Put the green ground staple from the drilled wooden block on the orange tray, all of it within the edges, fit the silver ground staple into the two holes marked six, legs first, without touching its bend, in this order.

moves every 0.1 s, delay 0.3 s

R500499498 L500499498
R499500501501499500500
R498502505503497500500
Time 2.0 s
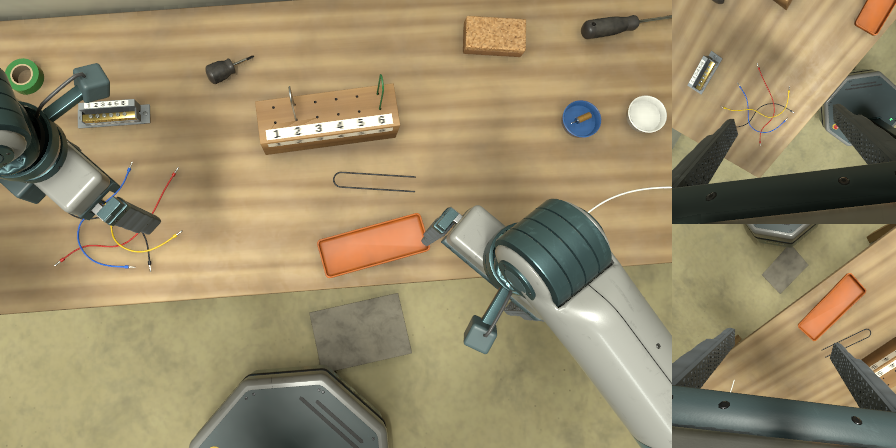C581 R544677264500600500424500565128e589622192 L429665287500600500577500436128e357602243

R496505513506493500500
R494509521509488499500
R492513528512484499500
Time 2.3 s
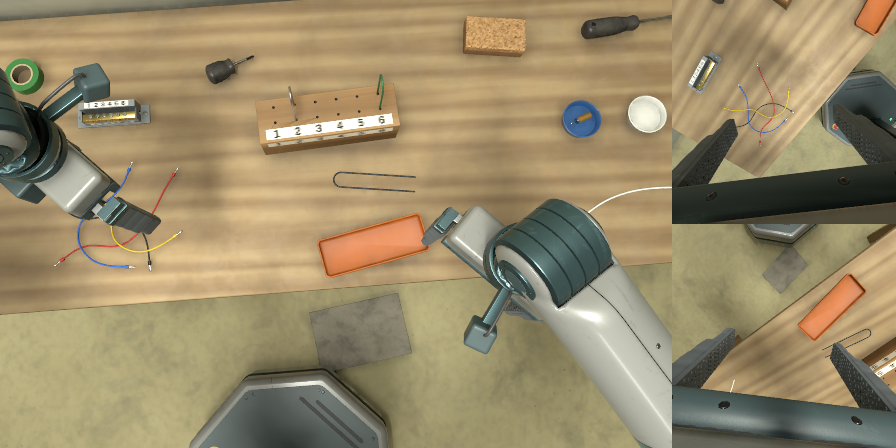C581 R544678264499600500423499564128e589622192 L429665287500600500577500436128e357602243

R491515533514482499500
R490515535515481499500
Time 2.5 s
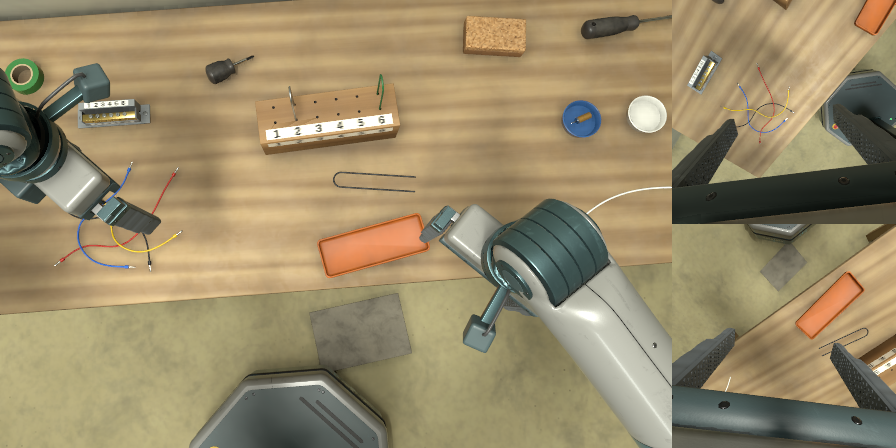C581 R543679267499600504421497561128e589623193 L429665287500600500577500436128e357602243

R490514536516481499500
R489515535516481499500
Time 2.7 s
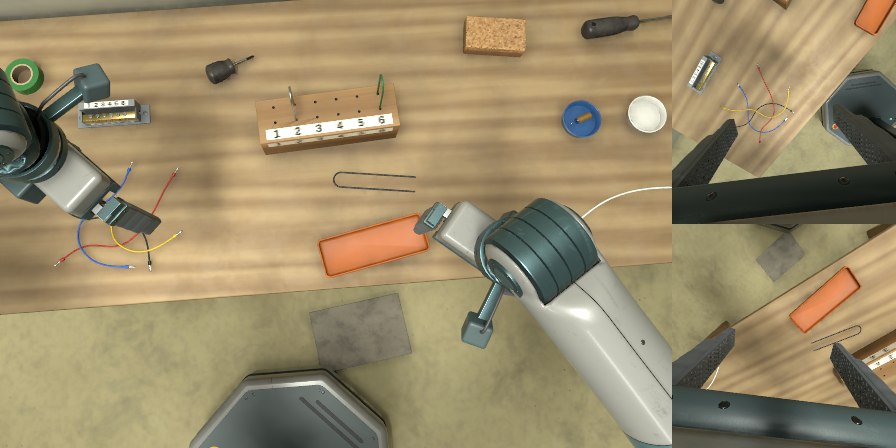C581 R542681272499599511415494552128e588626194 L429665287500600500577500436128e357602243

R489514535516481499482
R489515535516481499500e498519504
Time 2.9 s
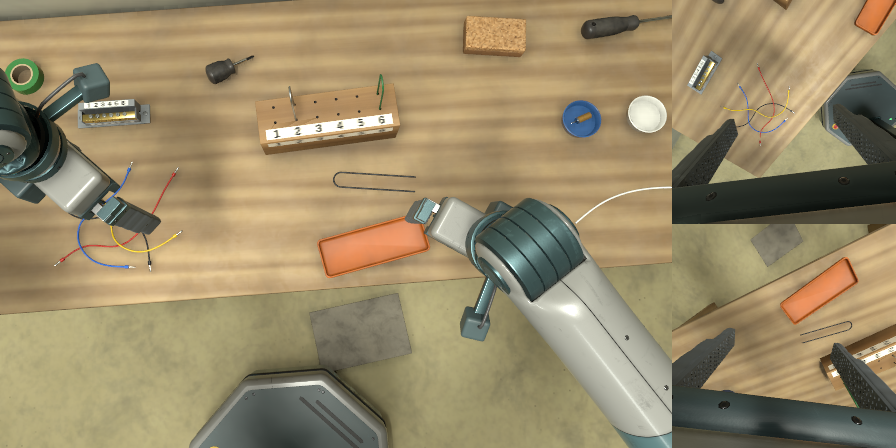C581 R540684278498598519409490541128e588629195 L429665287500600500577500436128e357602243

R488514536516481499483
R488514535516481499500
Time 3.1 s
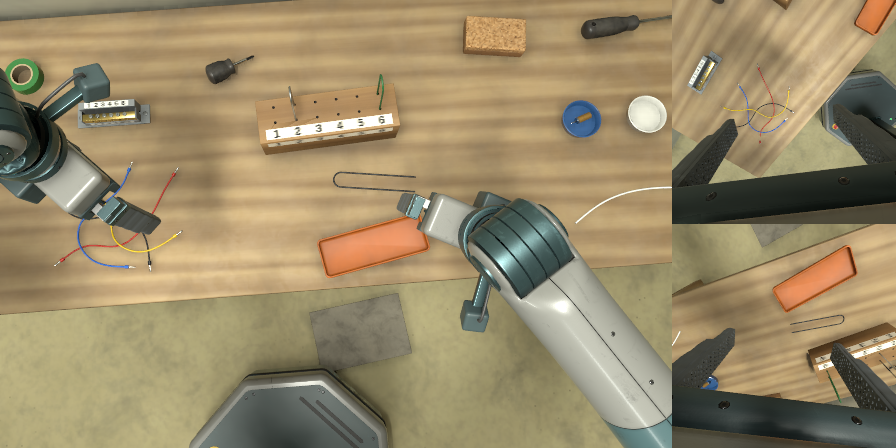C581 R538687285496596528405487530123e587632195 L429665287500600500577500436128e357602243

R488513535516481499484
R488513535516481499500
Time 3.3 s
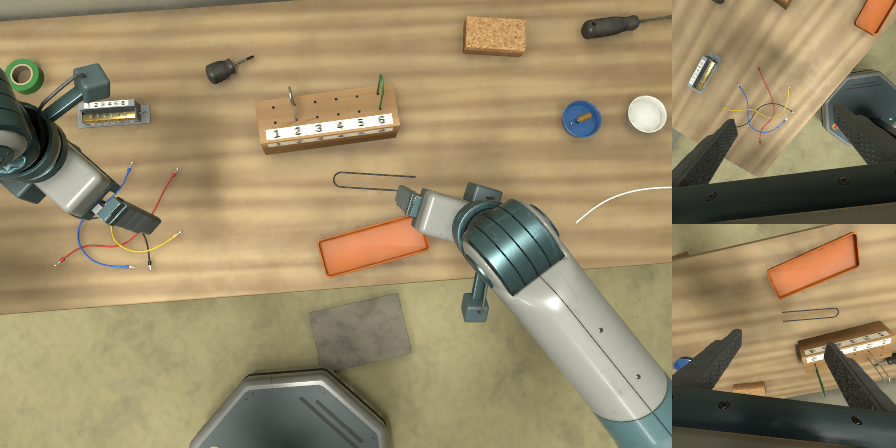C581 R536689291493593536403486517096e587635196 L429665287500600500577500436128e357602243

R487513535516481499483
R487514534516481499500
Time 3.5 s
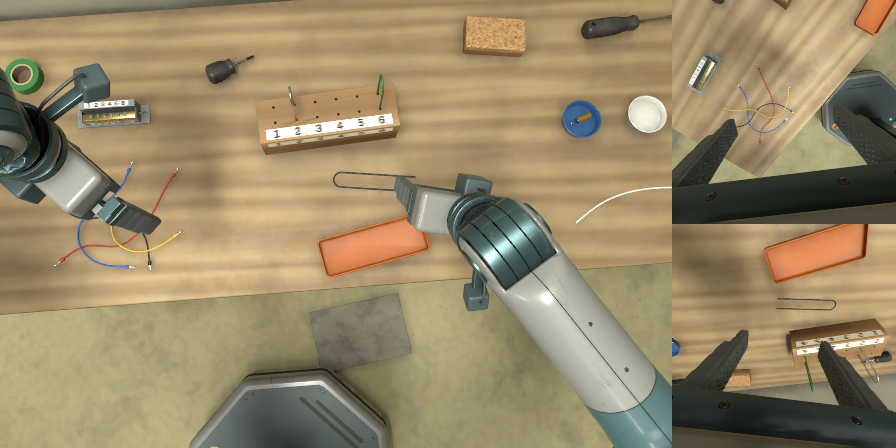C581 R534692298489590543401486505080e587639197 L429665287500600500577500436128e357602243

R488514534516481499483
R488513534516481500500
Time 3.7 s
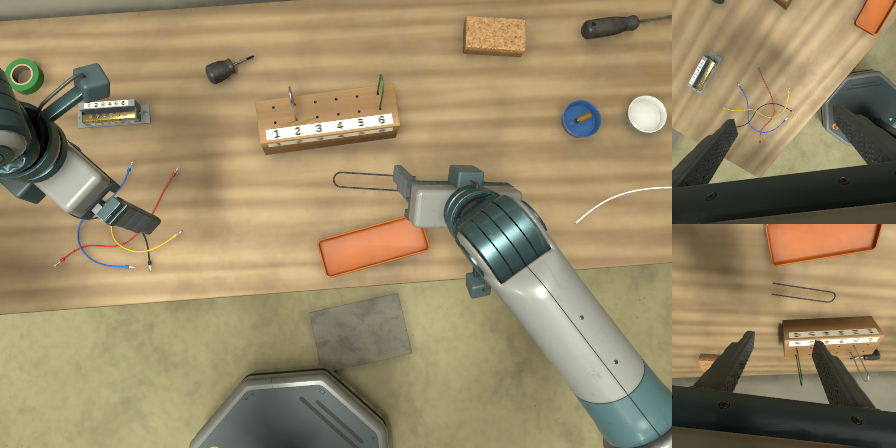C581 R532695304484586549401486492064e585644197 L429665287500600500577500436128e357602243

R487513533516481500485
R487512532515481500500
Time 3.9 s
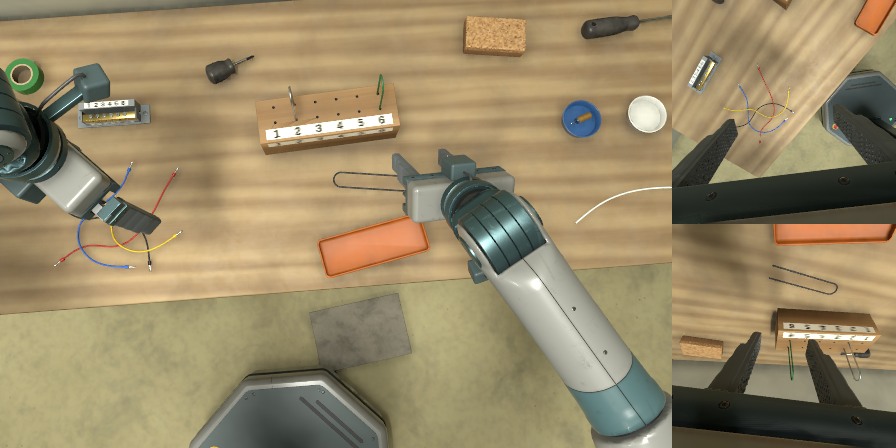C581 R529697310479581554403488479046e584649198 L429665287500600500577500436128e357602243

R488512530515482499500
R490509525513486499500
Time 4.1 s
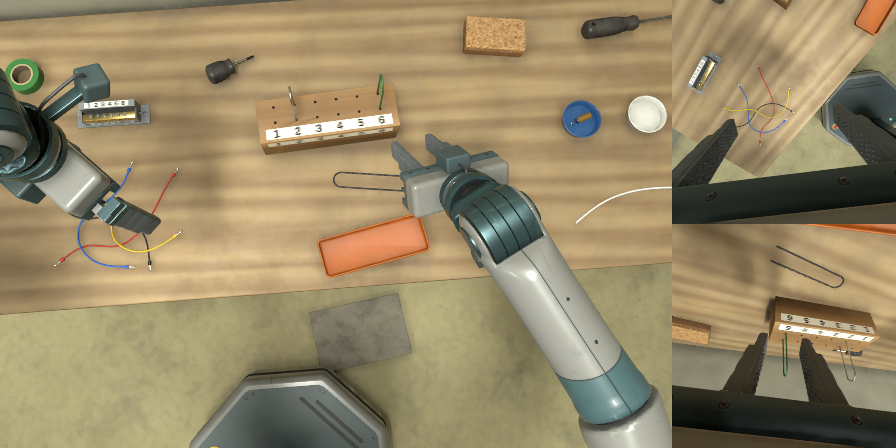C581 R527700316472576559406491467030e581654199 L429665287500600500577500436128e357602243

R493507517510490500500
R497503509506495500500
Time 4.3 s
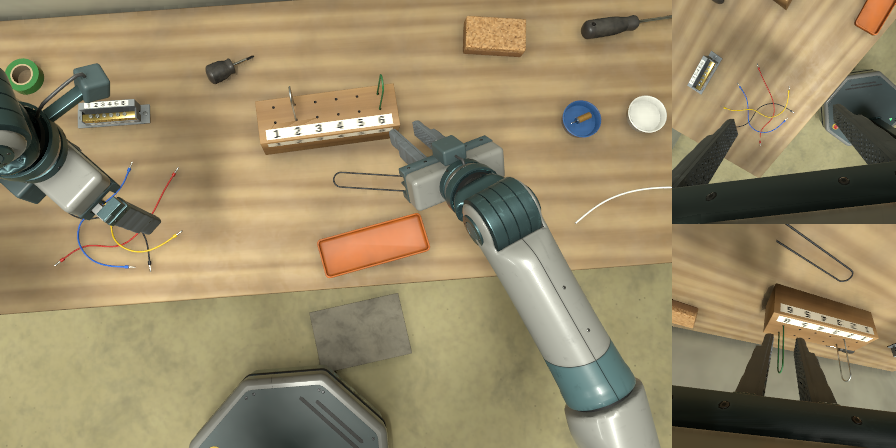C581 R525702322465571561410494456028e578659201 L429665287500600500577500436128e357602243

R499501503
hold
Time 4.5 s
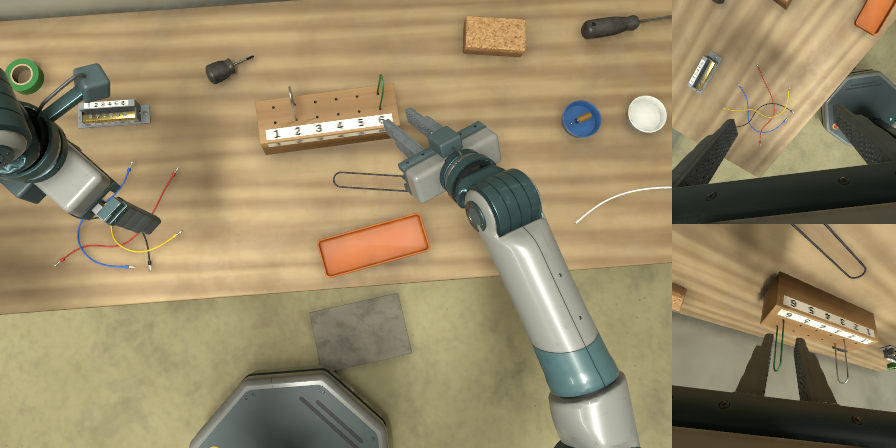C581 R523704326460567563415498448028e574663202 L429665288500600500577500436128e357602243

hold
hold
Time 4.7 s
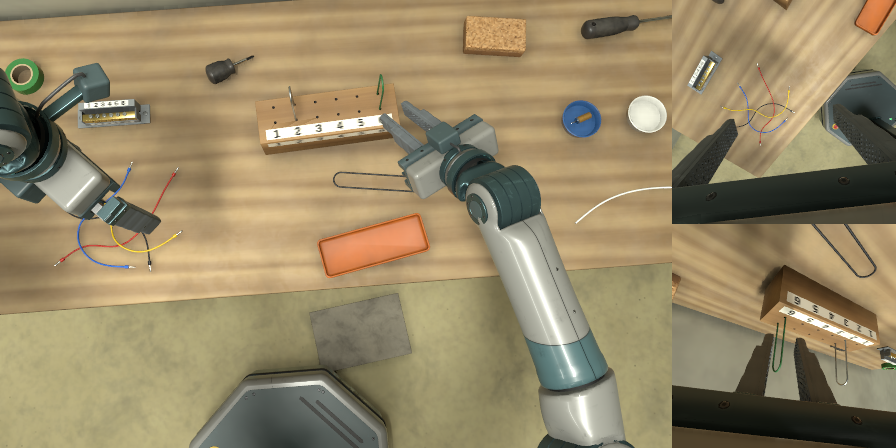C581 R523705328458565564416500445028e573664202 L429665287500600500577500436128e357602243

hold
hold
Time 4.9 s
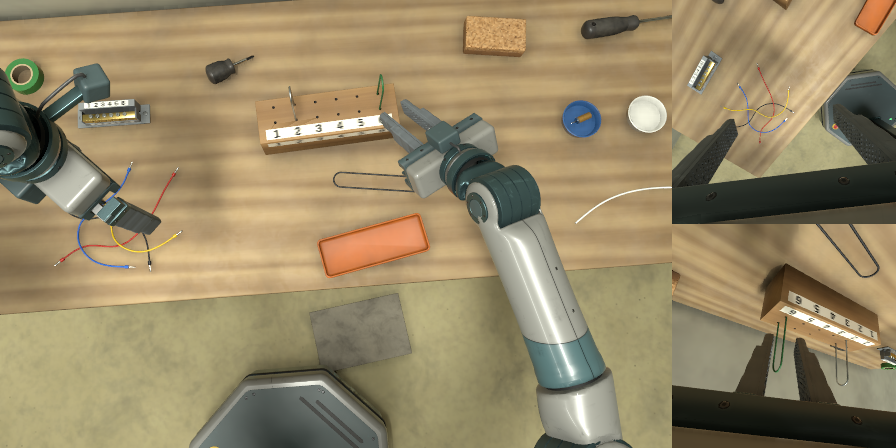C581 R523705328458564564416500446028e573664202 L429665287500600500577500436128e357602243

R500497497
hold
R500497497
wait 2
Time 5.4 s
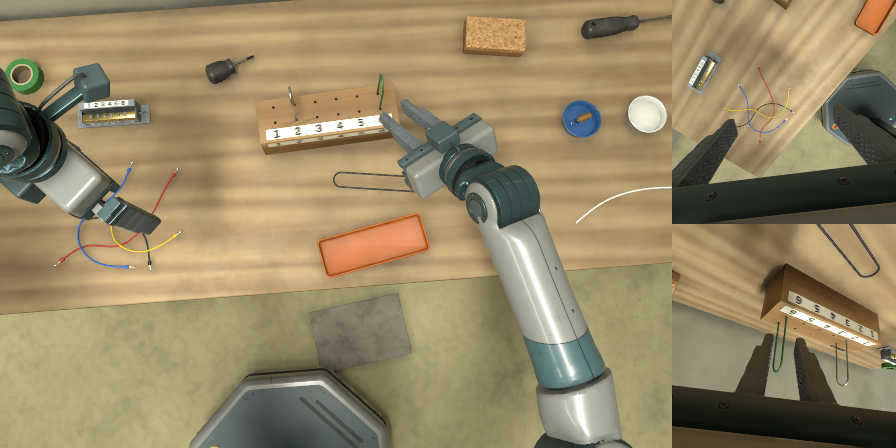C581 R523705328458564564416500446028e573664202 L429665287500600500577500436128e357602243

R498501501
R496505505500499500492
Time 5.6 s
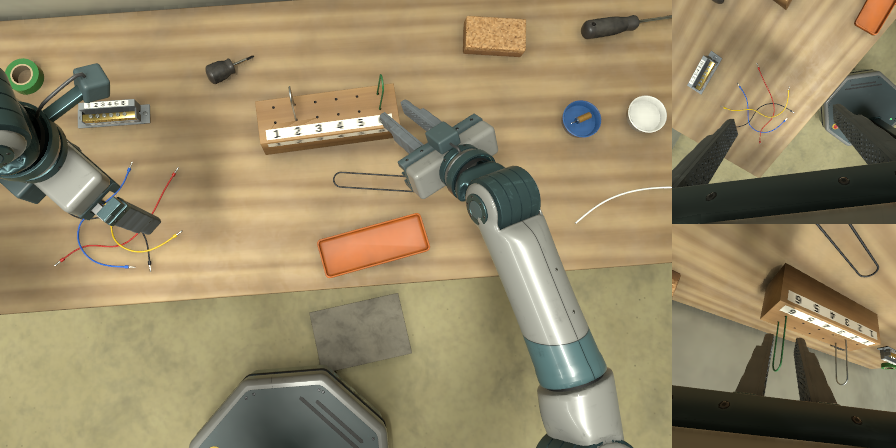C581 R523705328458564564416500446028e574664202 L429665287500600500577500436128e357602243

R492512511
R489516515500500500485
R488517515
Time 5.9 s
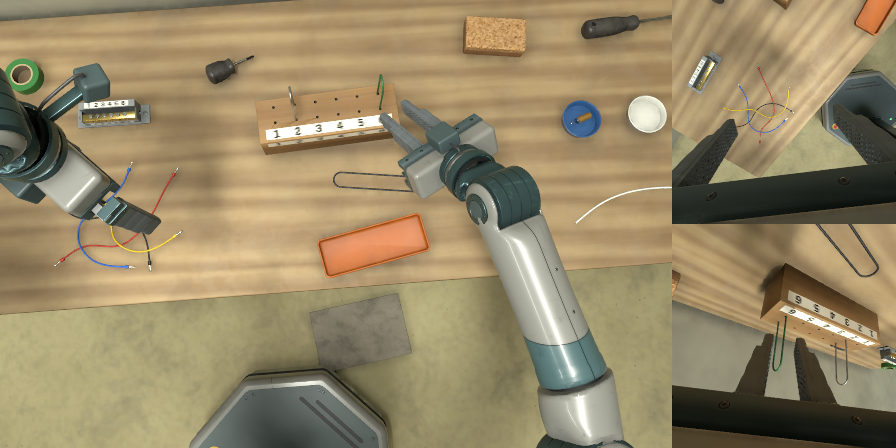C581 R522705328458564564416500446028e572664203 L429665287500600500577500436128e357602243

R491513512
R495507506
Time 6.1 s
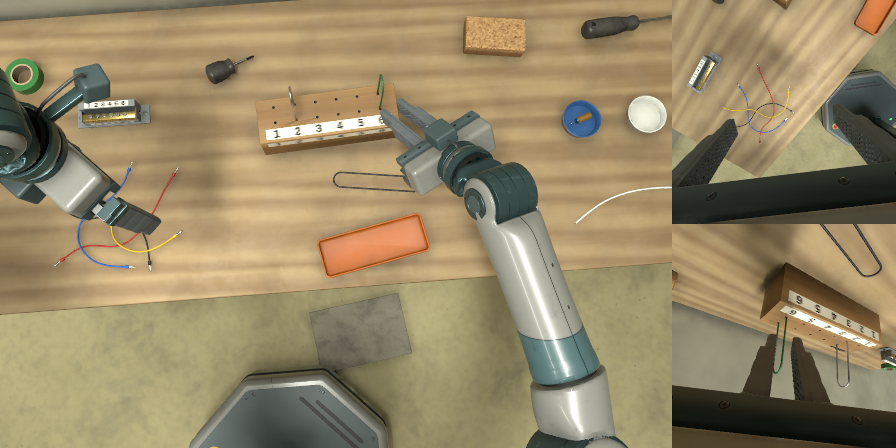C581 R521707331458564564417500445012e567665205 L429665287500600500577500436128e357602243

hold
hold
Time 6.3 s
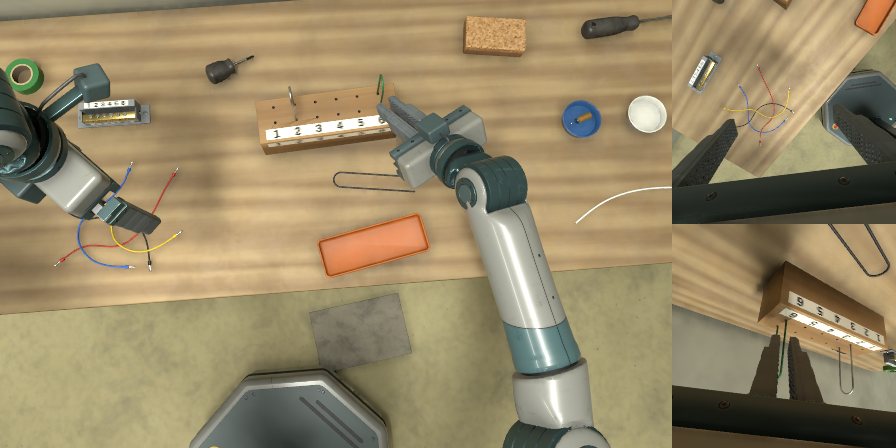C581 R519711334458565564416500445012e561666207 L429666288500600500577500436128e357602243

R500499498500500500488
hold
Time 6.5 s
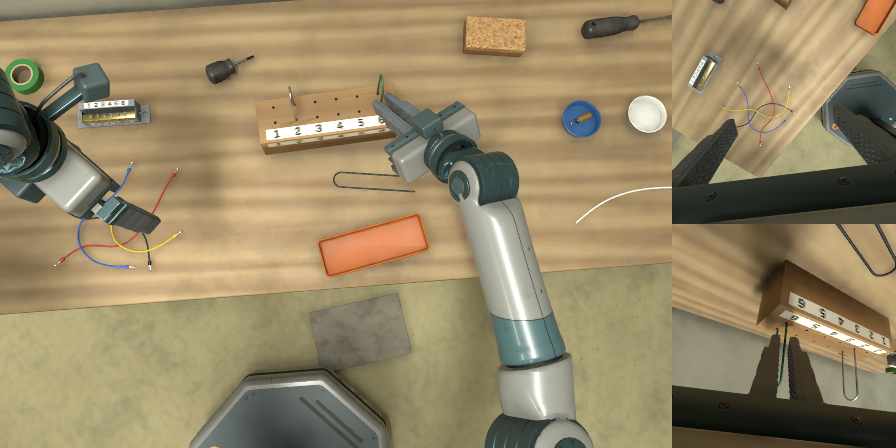C581 R518712335458565564416500445012e559666207 L429665288500600500577500436128e357602243

hold
hold
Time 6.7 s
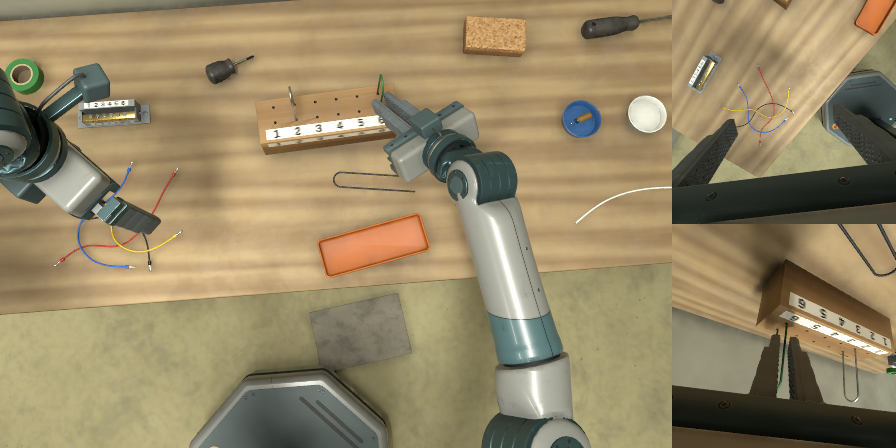C581 R518712335458564564416500445012e559666207 L429665287500600500577500436128e357602243

hold
hold
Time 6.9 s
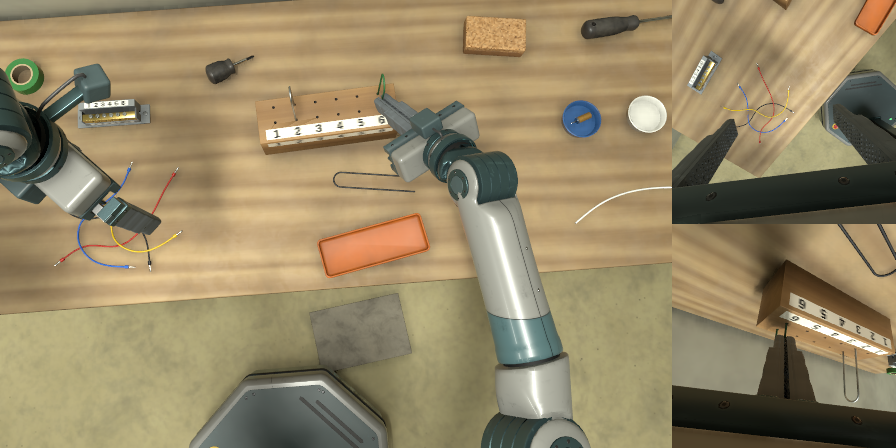C581 R518712335458565564416500445002e559666207 L429665287500600500577500436128e357602243

R500493497
R500487497
R500474498e502484501
R500464498e503478502
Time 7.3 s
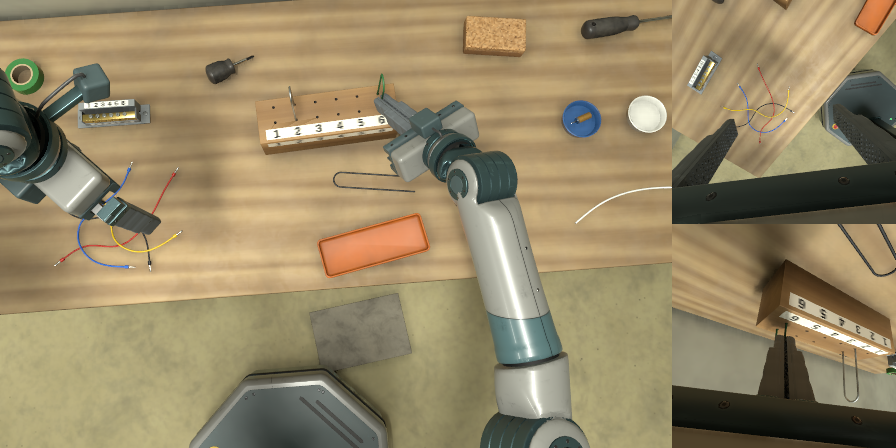C581 R518712335458565564416500445002e559666207 L429665287500600500577500436128e357602243

R500457498e503474502
R500455497
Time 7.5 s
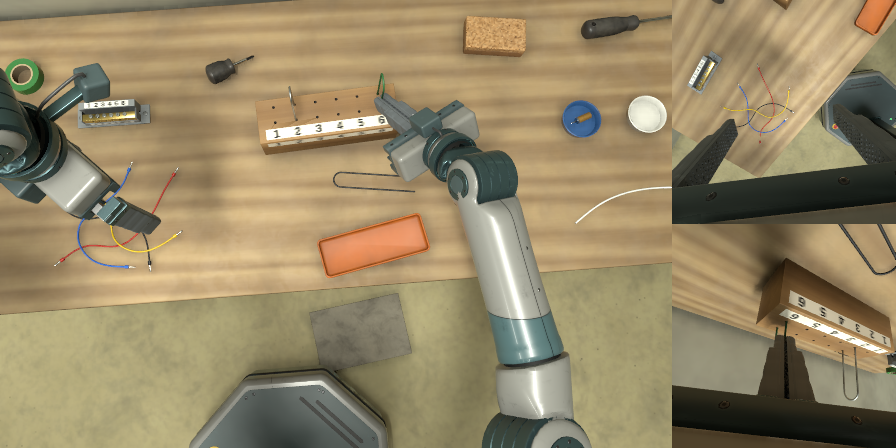C581 R518710335458565564416500445002e560664207 L429665288500600500577500436128e357602243

R500461494500499498500
R499468490500498495500
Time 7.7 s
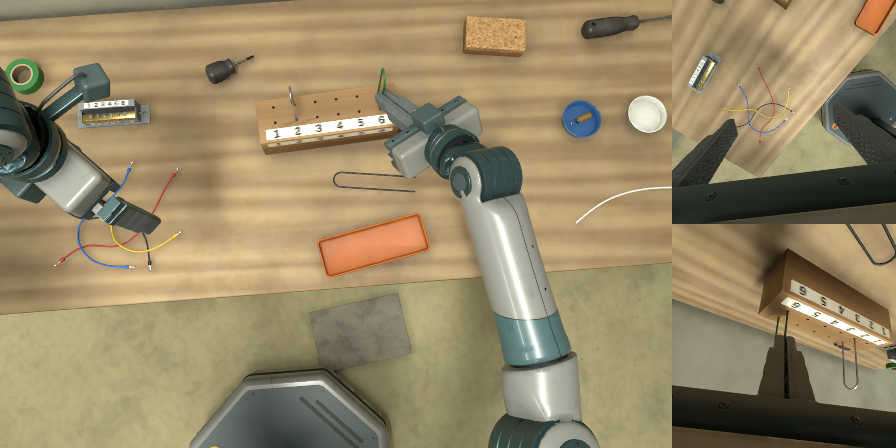C581 R518704335458564564416500445001e562660208 L429665287500600500577500436128e357602243

R498480482499496490500
R497490473499494484500
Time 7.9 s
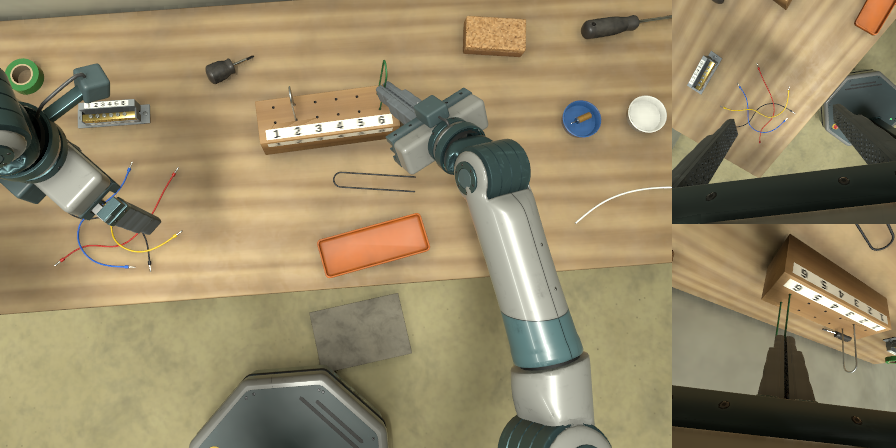C581 R518696335458565564416500445002e563655208 L429665287500600500577500436128e357602243

R496498464498493480500
R495501458498492478500
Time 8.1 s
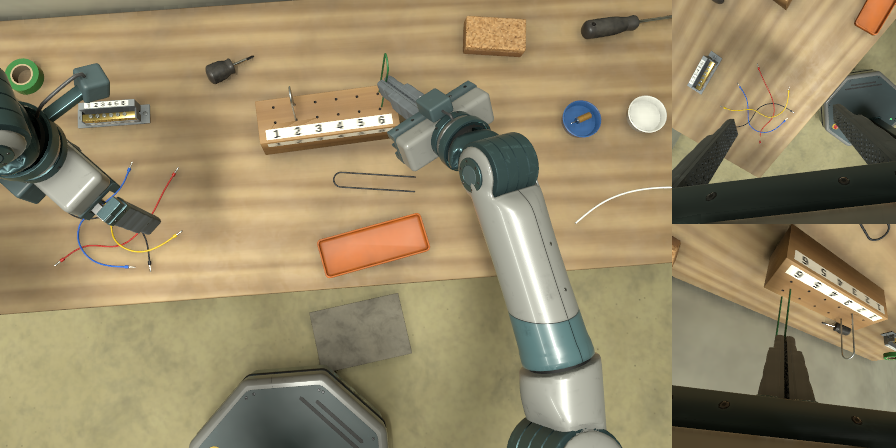C581 R518691334460566563417503444002e565652207 L429665287500600500577500436128e357602243

R496502456497492477500e516473492
R496501456497492477500e511469494
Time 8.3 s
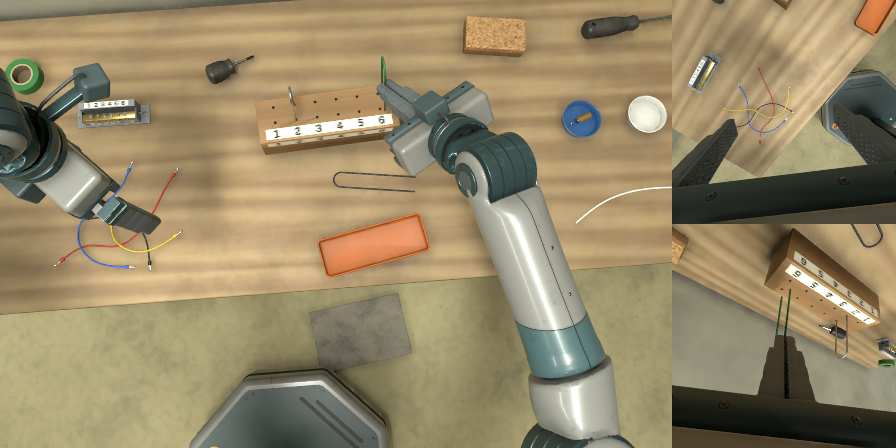C581 R517690329464570562420511441002e569649206 L429665287500600500577500436128e357602243

R496501456496491477500
R496503456496492477500
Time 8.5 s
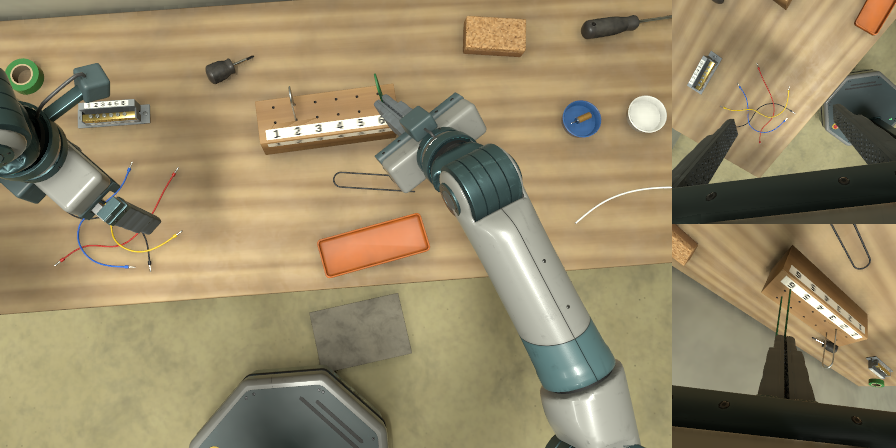C581 R516690322471575560425521438002e573645204 L429665287500600500577500436128e357602243

R496506456496492477500
R496510456497492477500
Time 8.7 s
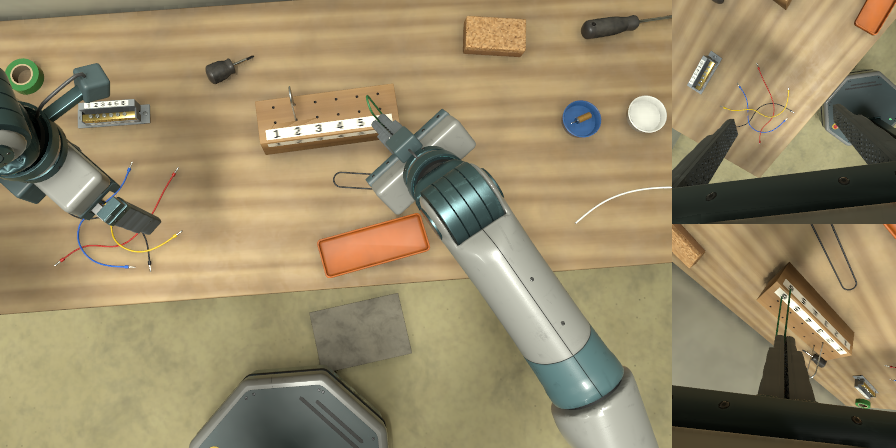C581 R516691315479579558431530434002e575639203 L429665287500600500577500436128e357602243

R496517456497491477500
R495523457497492477500
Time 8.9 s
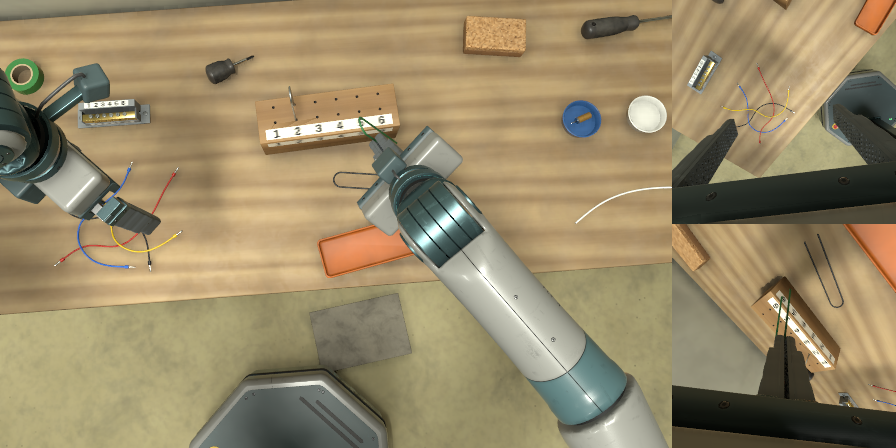C581 R515691308487582555439537430002e576634203 L429665287500600500577500436128e357602243

R495527457497492477500
R495528458497492477500e481488507
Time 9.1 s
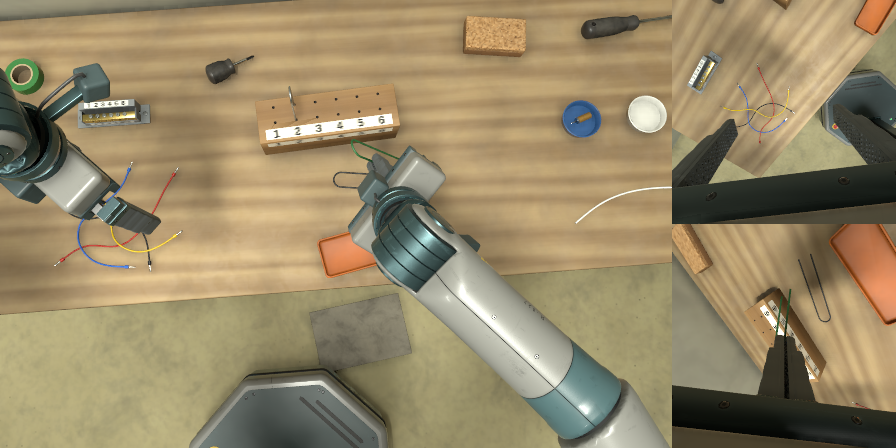C581 R514693300496584554448544427002e575631202 L429665287500600500577500436128e357602243

R496529458497492477500e476489509
R497529461497492477500
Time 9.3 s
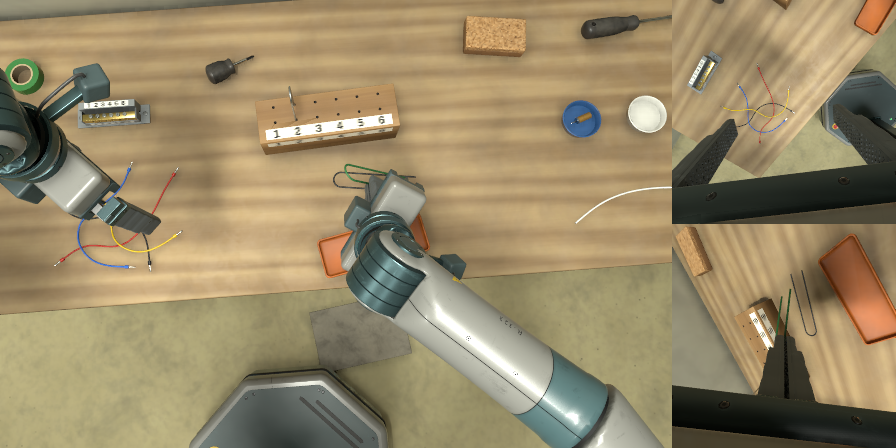C581 R514698293505585553458550424002e573629203 L429665287500600500577500436128e357602243

R498529468497492477500
R500529477497492477500
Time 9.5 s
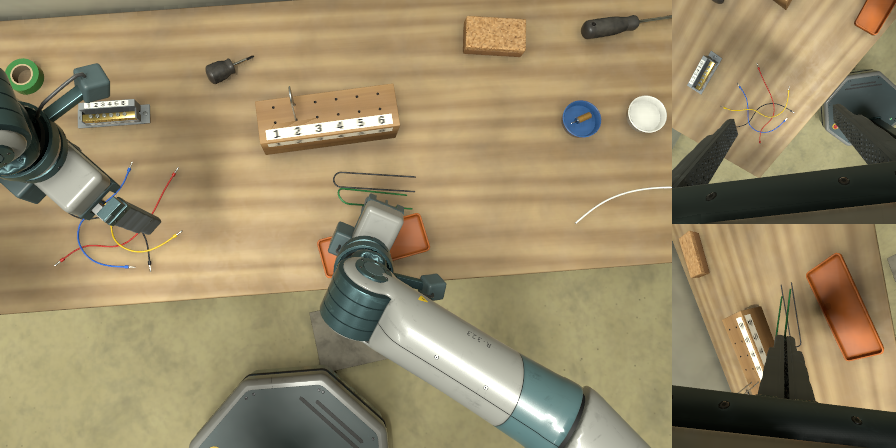C581 R513703286514584552469554421002e570626204 L429665287500600500577500436128e357602243

R502529487497492477500e466519515
R503528494498493477500e471533514
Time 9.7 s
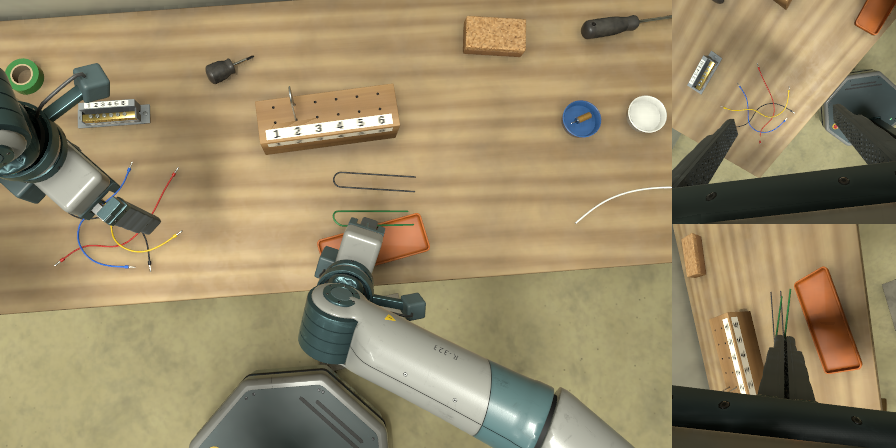C581 R512708280523582552481556419002e566626206 L429665287500600500577500436128e357602243

R503525498498493477500e477546512
R503521499498493478500e478546510
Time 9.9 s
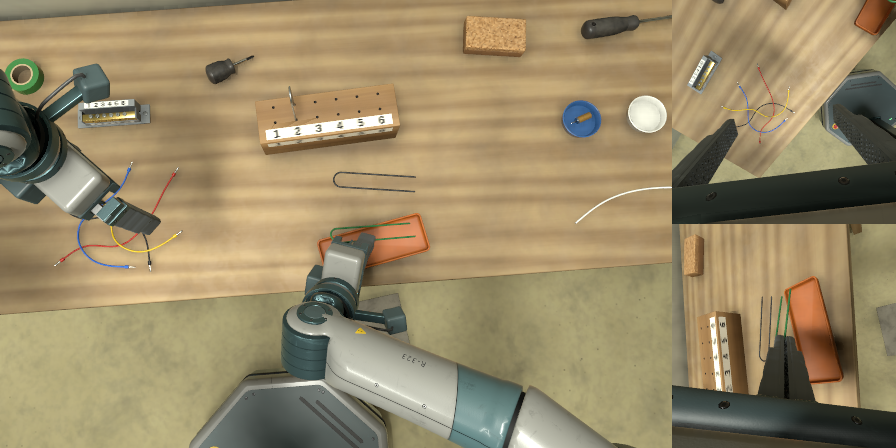C581 R512713276532579552493556418002e560627208 L429665287500600500577500436128e357602243

R503515499498493482500e482538507
R502510498499495486500e485525505
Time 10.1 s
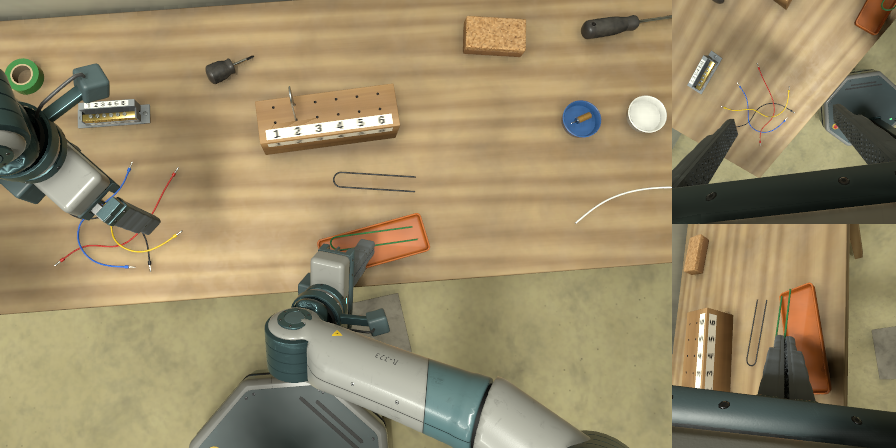C581 R513719276540575552504555417002e556634210 L429665287500600500577500436128e357602243

Re492516502
hold
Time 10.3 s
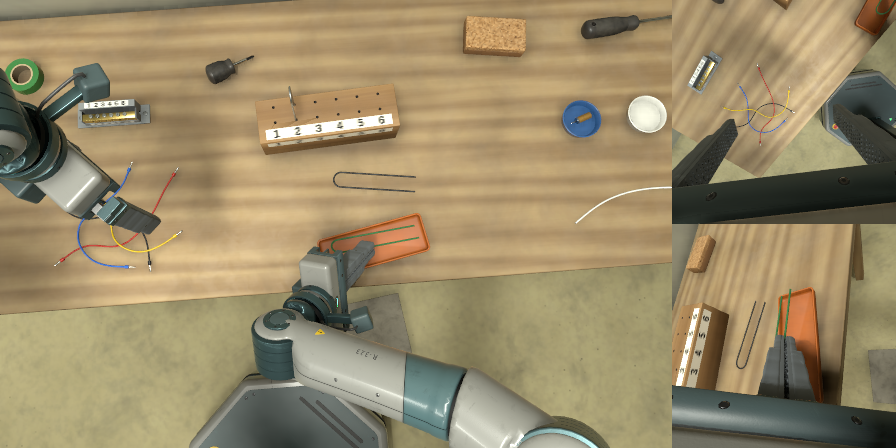C581 R513722276548570553515553416002e553641211 L429665288500600500577500436128e357601243

hold
hold
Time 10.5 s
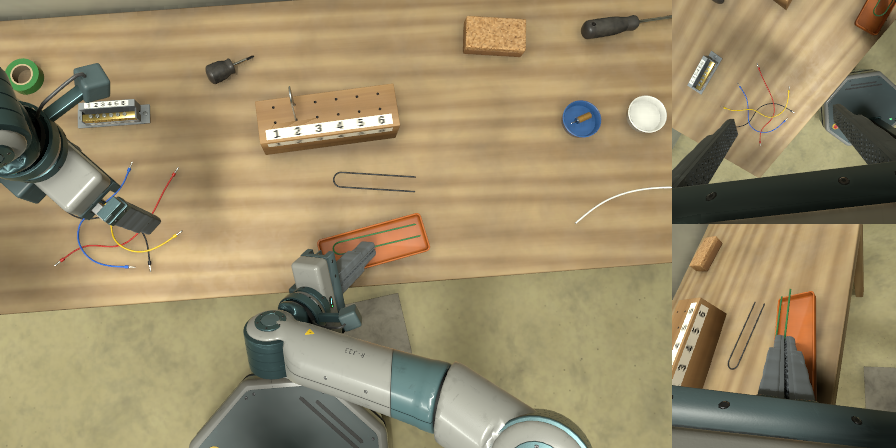C581 R514724276551567554521551417002e551644212 L429666287500600500577500436128e357602243

hold
hold
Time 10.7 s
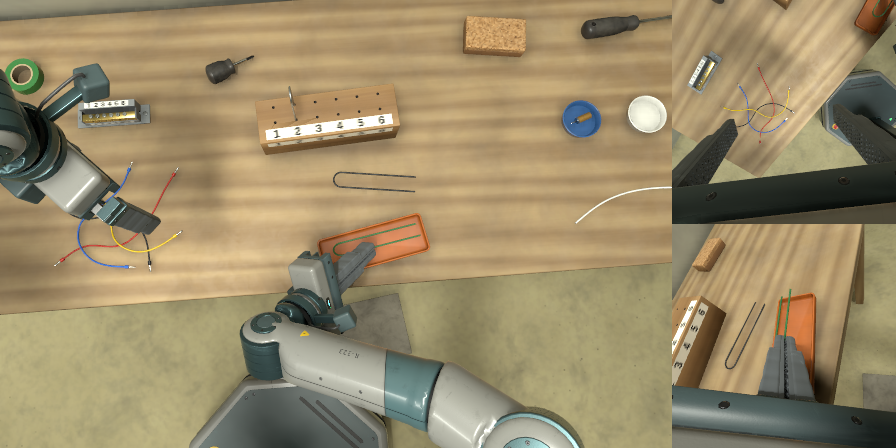C581 R514724276552566554522551417002e551645212 L429665287500600500577500436128e357602243

R500499499
R500500499
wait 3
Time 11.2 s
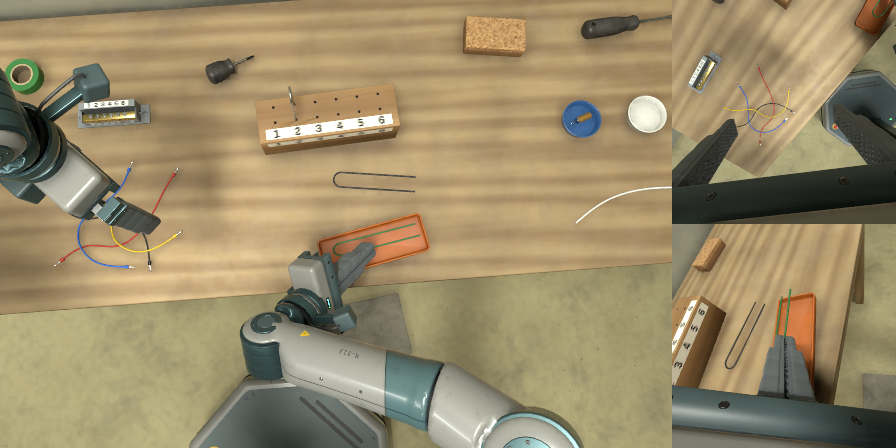C581 R514724276552566554522551417002e551645212 L429665287500600500577500436128e357602243

R500501499
R500504499
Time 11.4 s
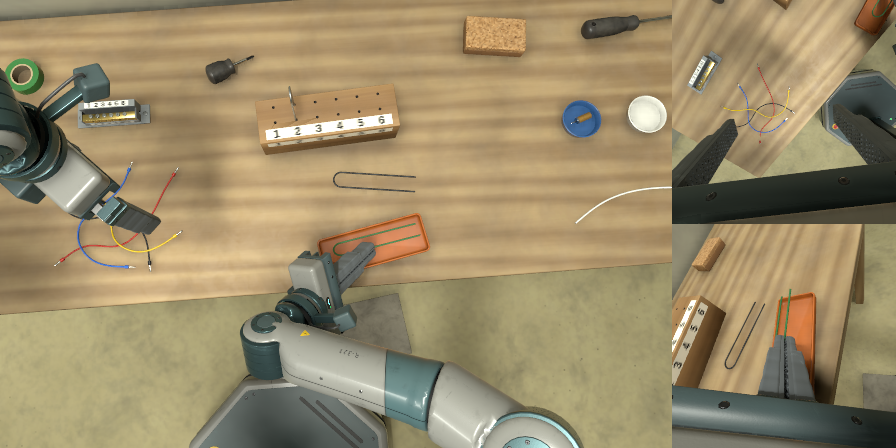C581 R514725276552566554522551417002e551645212 L429665287500600500577500436128e357602243

R499510499e498514500
R498515499e497522500
R498517499e496525500
